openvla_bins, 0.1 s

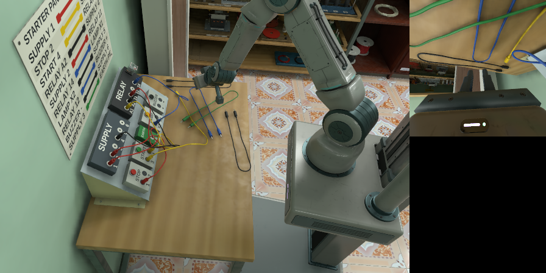R -18 -216 1260, -36 -1 93, -88 35 -33, 21. Base. Camera 1692, 6 -64 -77

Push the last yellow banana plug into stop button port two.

115 133 130 130 128 130 49 128 128 128
